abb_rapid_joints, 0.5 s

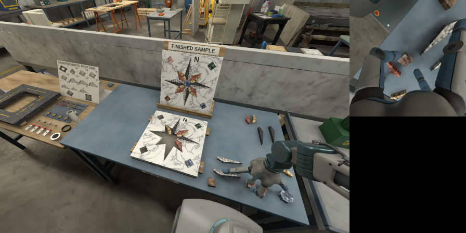R joints 85 -103 -3 138 -1 45 17, 313 -85 58, 0 1 -100, 100 3 0, 54, tips 0 -36 157, 124 0 139, 0 37 158, -124 0 138. Torso joints 561. Base. Camera 16 187 693, 65 21 -73, 30 -95 0
MoveAbsJ [85.0,-103.1,-2.7,137.6,-0.7,45.1,16.6], vmax, fine, tool0;
g_MoveTo 54.2;
Set_thumb [0.0,-36.4,157.4];
Set_index [123.6,0.0,138.5];
Set_middle [0.0,36.8,157.7];
Set_ring [-123.8,0.0,138.4];
Set_torso [561.2];
Set_base [0.0,0.0,0.0];

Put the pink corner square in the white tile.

MoveAbsJ [85.5,-101.7,-0.6,139.2,0.0,41.5,15.8], vmax, fine, tool0;
g_MoveTo 54.1;
Set_thumb [0.0,-36.6,157.5];
Set_index [124.2,0.0,138.5];
Set_ring [-123.9,0.0,138.2];
Set_base [0.2,0.0,0.0];
